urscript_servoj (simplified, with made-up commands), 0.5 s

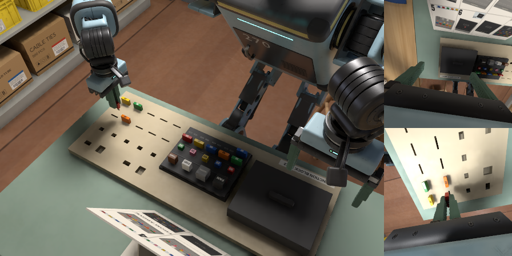R joints 134 52 -99 104 96 -87 -45, 522 -273 84, 0 0 -100, 99 11 0, 8. L joints 154 47 -97 80 108 -108 35, 555 332 285, 0 0 -100, 0 -100 0, 110. Torso joints 294. Camera 941 368 819, -49 -42 -76, -61 79 -3
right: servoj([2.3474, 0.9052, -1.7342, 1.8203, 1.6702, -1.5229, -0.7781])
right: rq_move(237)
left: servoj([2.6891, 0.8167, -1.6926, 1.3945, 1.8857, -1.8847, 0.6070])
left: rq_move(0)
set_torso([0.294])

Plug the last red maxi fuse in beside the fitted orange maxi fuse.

right: servoj([2.3696, 0.6444, -1.7043, 1.8905, 1.7202, -1.5115, -0.4531])
right: rq_move(255)
left: servoj([2.6876, 0.8175, -1.6929, 1.3963, 1.8855, -1.8832, 0.6076])
